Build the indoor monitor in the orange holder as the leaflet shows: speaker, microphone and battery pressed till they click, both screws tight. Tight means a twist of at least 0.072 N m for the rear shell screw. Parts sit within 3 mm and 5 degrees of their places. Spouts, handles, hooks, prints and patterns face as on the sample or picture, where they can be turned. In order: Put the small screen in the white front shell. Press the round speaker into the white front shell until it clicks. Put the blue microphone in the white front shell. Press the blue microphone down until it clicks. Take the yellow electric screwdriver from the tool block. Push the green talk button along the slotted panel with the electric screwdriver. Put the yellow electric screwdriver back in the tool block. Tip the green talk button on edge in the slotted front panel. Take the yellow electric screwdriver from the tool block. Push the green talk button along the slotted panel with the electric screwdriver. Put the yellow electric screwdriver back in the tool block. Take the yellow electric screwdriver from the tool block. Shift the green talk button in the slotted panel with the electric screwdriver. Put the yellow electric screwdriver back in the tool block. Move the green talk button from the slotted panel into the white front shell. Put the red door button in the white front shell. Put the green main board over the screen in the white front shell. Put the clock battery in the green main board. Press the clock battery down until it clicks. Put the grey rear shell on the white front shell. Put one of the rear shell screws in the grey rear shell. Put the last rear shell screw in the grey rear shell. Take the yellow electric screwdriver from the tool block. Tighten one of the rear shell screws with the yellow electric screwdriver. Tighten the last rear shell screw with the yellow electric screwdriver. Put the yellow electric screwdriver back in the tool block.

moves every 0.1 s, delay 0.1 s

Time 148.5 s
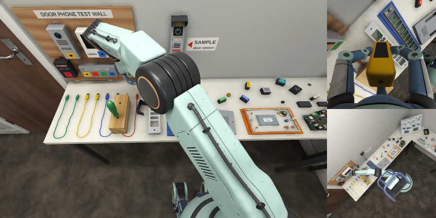C558 R473628371543590510532495405040t500470645i526514645m478512645e501555300

R504507500t501530485
R504507500t501530485
R503507501t501530485
R503506501t501530485
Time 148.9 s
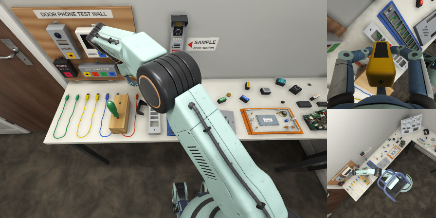C558 R474631371543590510532495405040t500470645i526514645m478512645e501555300

R502504501t501530485
Rt501530485
R499500500t501530485
R498500501t501530485
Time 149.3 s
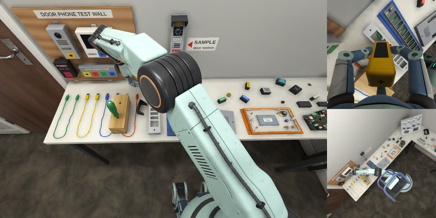C558 R475632372543590510532495405040t500470645i526514645m478512645e501555300

R497500501t501530485
Rt501530485
R498499501t501530485
R497499501t501530485
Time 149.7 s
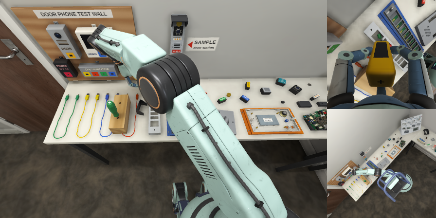C558 R474632372543590510532495405040t500470645i526514645m478512645e501557301

R497499501t501530485
R498499501t501530485
R499500501t501530485
R499500500t501530485
